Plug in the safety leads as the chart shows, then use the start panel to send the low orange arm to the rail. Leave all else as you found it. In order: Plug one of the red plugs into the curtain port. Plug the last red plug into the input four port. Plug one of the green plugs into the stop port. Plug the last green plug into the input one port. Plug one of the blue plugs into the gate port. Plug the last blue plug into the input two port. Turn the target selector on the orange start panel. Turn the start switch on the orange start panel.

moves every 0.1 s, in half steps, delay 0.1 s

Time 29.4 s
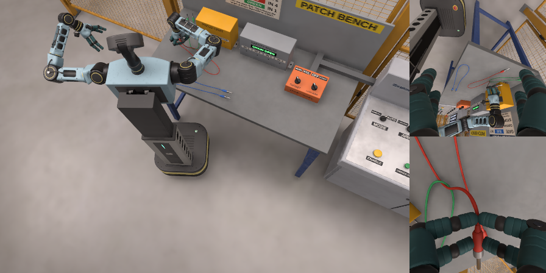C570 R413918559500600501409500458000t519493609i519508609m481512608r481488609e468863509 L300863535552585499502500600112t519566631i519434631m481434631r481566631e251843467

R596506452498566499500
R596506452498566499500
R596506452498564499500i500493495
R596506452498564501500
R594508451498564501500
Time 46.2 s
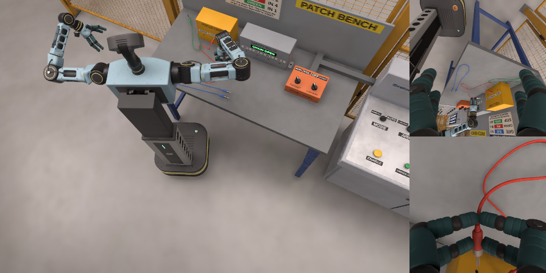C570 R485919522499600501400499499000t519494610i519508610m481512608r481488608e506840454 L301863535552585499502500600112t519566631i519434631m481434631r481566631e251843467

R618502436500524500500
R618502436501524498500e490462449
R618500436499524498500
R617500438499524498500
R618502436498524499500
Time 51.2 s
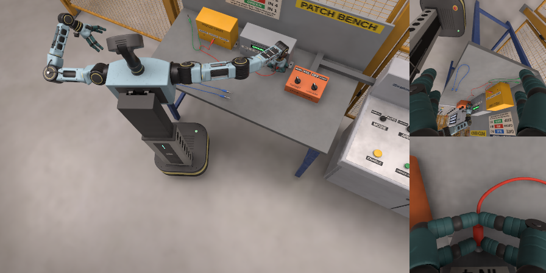C570 R563926504501600502412500548000t519495609i519507610m481511608r481490607e505845460 L300863535552585499502500600112t519566631i519434631m481434631r481566631e251842467

hold
hold
hold
hold
R501502496
R497502491
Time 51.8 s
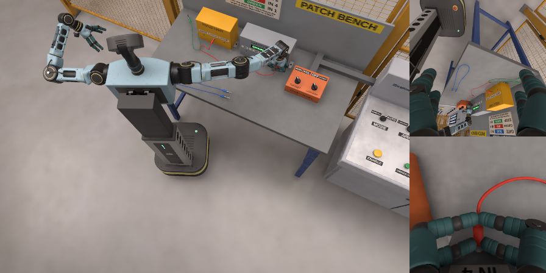C570 R563926504501600502412500548000t519495609i519507610m481511608r481490607e505846461 L300863535552585499502500600112t519566631i519434631m481434631r481566631e251842467

R497502491
hold
hold
hold
Rt500501498i500497497m500499499r500499500
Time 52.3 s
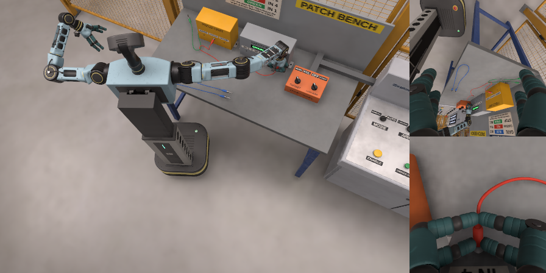C570 R563926504501600502413500548000t519495609i519507610m481511608r481490607e506845459 L301863535552585499502500600112t519566631i519434631m481434631r481566631e251843467

Rt500493500i500505499m500505501r500494502
R500500494t500486499i500514499m500511501r500488502
R500496494t500483500i500517500m500513502r500487502
R498484493m500510501
R492470491500502500500t500495500i500505500m500503500r500497500
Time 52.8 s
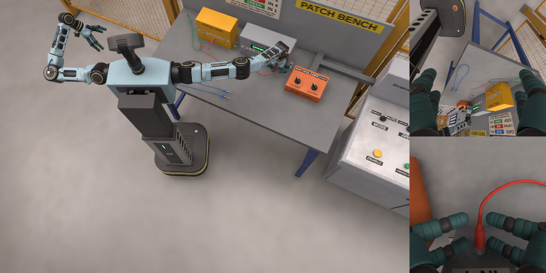C570 R563926503501600502413500549023t519480609i519520609m481521609r481479609e506845459 L301863535552585499502500600112t519566631i519434631m481434631r481566631e251843467

R476458484500506500500t500490507i500511507m500510507r500490507
R457450476500510500500t500482517i500521521m500521521r500479521
R428454470500518500500t500479520i500518520m500518520r500482520
R404460464499524502500t500486514
R386470463499530502500i500507505m500507505r500493505e481436417
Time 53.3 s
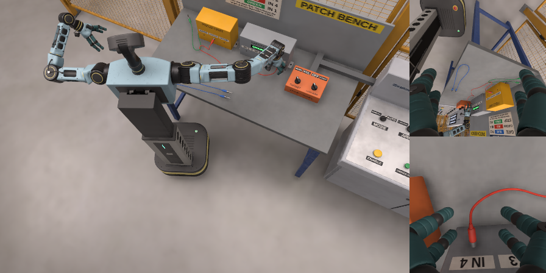C570 R555917499502600501417501555067t519457628i519540628m481541628r481459628e506836448 L301863535552585499502500600112t519566631i519434631m481434631r481566631e251842467

R375478470501534504500m500504502e477448424
R372484488501534504500e479458445
R372488509501534504500e486470471
R373494532499534504500e495486494
R374498549499534504500
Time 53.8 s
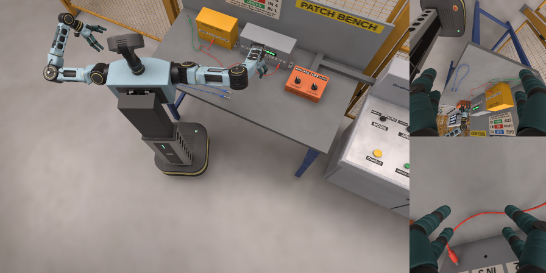C570 R528913497502600501433500574075t519454631i519546631m481546631r481454631e502824433 L301863535552585499502500600112t519566631i519434631m481434631r481566631e251842467

R375500560501534504500
R374500564501532502500
R374500562501532502500
R374500562501532502500
R376498563501532502500
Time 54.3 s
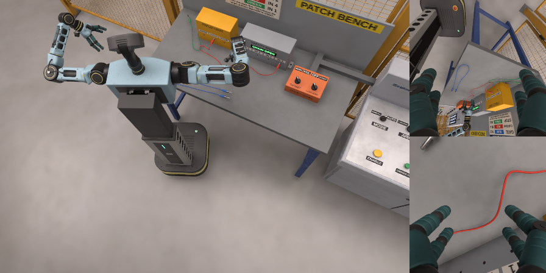C570 R501913510502600500454500589075t519454631i519546631m481546631r481454631e504826439 L301863535552585499502500600112t519566631i519434631m481434631r481566631e251842467

R376498563501534502500
R378498563501534502500
R378500563501534502500
R376500565501532502500
R376498565501532502500
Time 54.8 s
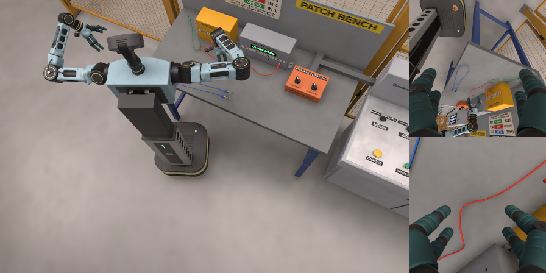C570 R474913525501600500478500598075t519454631i519546631m481546631r481454631e506840455 L301863535552585499502500600112t519566631i519434631m481434631r481566631e251843467

R376498563501532502500e466568611
R378500563502534501500
R384506565500534500500
R391512569500534500500
R404522573501534502500
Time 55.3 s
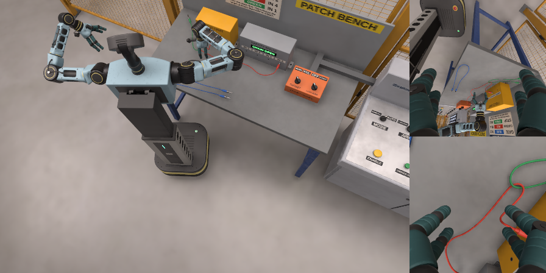C570 R447914540501600499504501600075t519454631i519546631m481546631r481454631e498856479 L301863535552585499502500600112t519566631i519434631m481434631r481566631e251843467

R416532577502534501500
R429538575504532501500
R439538569504528501500
R455530553504522501500
R470522537502516501500
